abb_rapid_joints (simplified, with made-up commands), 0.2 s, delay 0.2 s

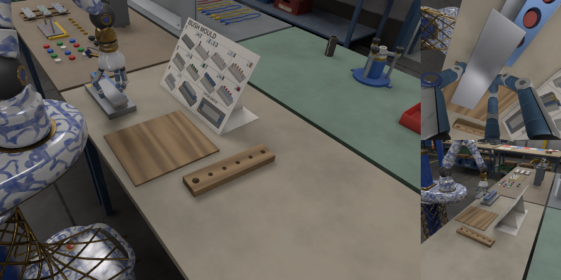R joints -50 25 -42 131 31 33 -5, 395 75 126, 1 -1 -100, 98 -19 2, 32, tips 0 -54 146, 8 7 143, -1 7 145. Torso joints 576. Base. Camera -96 -787 707, 58 50 -64, 68 -74 3
MoveAbsJ [-50.0,25.4,-41.9,130.7,30.9,32.8,-4.6], v10, fine, tool0;
g_MoveTo 31.6;
Set_thumb [0.0,-54.3,146.0];
Set_index [7.9,6.7,142.6];
Set_middle [-1.5,6.6,145.1];
Set_torso [576.3];
Set_base [0.0,0.0,0.0];

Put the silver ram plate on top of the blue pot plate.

MoveAbsJ [-64.1,28.4,-42.4,125.0,32.2,37.1,10.0], v300, fine, tool0;
g_MoveTo 34.9;
Set_thumb [0.0,-10.9,133.1];
Set_index [-24.5,-13.8,109.3];
Set_middle [30.8,-20.7,105.4];
Set_base [0.1,0.0,0.0];
